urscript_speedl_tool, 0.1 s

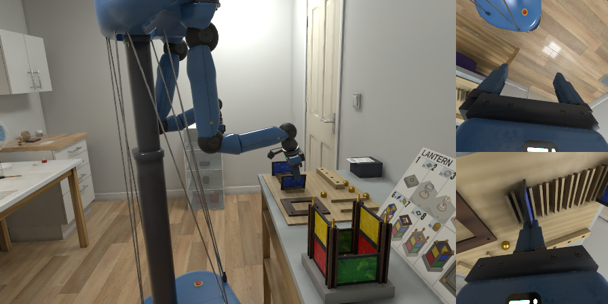R 281 439 1271, 24 94 25, -5 -24 97, 5. L -73 364 1611, 0 100 0, -36 0 93, 94. Base. Camera 512, -1 24 97, 100 5 0

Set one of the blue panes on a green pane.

speedl(in_tool([-0.034, 0.020, -0.133, 0.00, 0.00, 0.00]), a=5) # right
rq_move(255) # right
speedl(in_tool([0.000, 0.000, 0.000, 0.00, 0.00, 0.00]), a=5) # left
rq_move(0) # left
set_base([0.000, 0.000, 0.00])
